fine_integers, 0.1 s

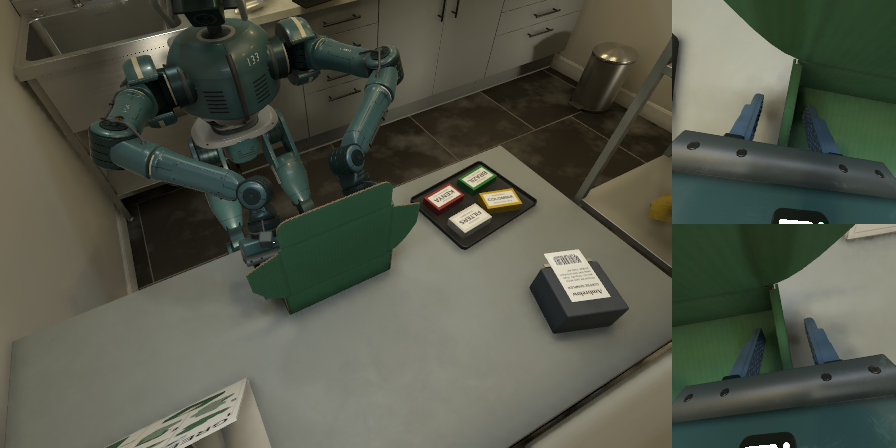R 660 -113 845, 56 -12 -82, 0 -99 15, 50. L 662 135 843, 57 10 -82, -1 -99 -13, 50. Base. Camera 1104 -164 1542, -60 26 -76, 45 89 -5
65956,-11273,84521,28697,635,8800,4970,66179,13520,84300,-28803,744,-8984,4978,0,0,0

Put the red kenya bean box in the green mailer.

66040,-11427,84489,28653,623,8907,4970,66201,13546,84214,-28768,733,-9032,4978,-15,-4,-1
